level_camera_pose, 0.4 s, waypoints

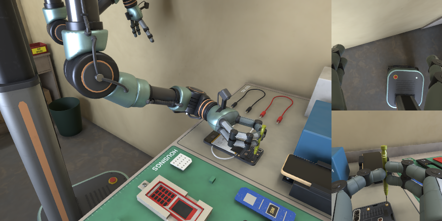R 219 319 403, 58 1 -81, -81 -2 -58, 0, tips 0 -10 130, 12 6 131, -12 6 131. L -105 238 1105, 31 93 20, 55 0 -84, 126, tips 0 75 145, 12 -74 147, -12 -74 147. Base. Camera 398, 0 51 86, 100 0 0
R555580351558501419419498442000t500500500i500500500m500500500 L474560526531593520555500416126t500500500i500500500m500500500 B500500500

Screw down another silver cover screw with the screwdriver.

R555578350582501443443498418000t500516492i500482486m500482483 L474560526531593521555500416126
